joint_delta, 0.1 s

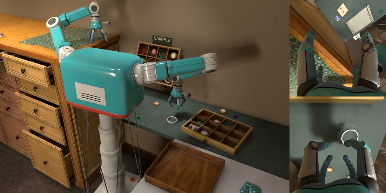R joints 77 78 -106 126 75 -56 -54, 329 -333 100, -1 1 -100, -51 86 1, 46, tips 0 -30 123, 30 0 123, 0 30 123, -29 0 123. L joints 98 75 -60 106 -63 109 -31, 386 289 461, 0 0 -100, 0 -100 0, 126, tips 0 73 123, 73 0 123, 0 -73 123, -73 0 123. Torso joints 537. Base. Camera -1083 -797 1021, 78 38 -50, 43 -90 -2

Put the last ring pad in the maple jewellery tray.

R522419504497491480585499t500499500i501500501m500500500r500500500 L501500500500501500500500 B500500500
